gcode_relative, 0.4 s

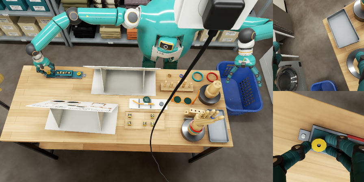R 252 -784 914, 0 0 -100, -32 95 0, 24, tips 0 -21 145, 12 19 147, -12 20 146. L 453 346 1170, 63 17 -76, -34 -82 -46, 126, tips 0 75 145, 12 -74 147, -12 -74 147. Base. Camera 960 -209 2066, -45 1 -89, -1 100 1

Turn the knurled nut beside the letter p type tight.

T1 G91 G1 X-0.5 Y0.4 Z-1.3 A0.0 B0.0 C-8.2 S5.4
T1 M100 (thumb) 0.0 2.3 -1.1
T1 M100 (index) 0.0 -1.6 0.0
T1 M100 (middle) 0.0 -1.5 0.0
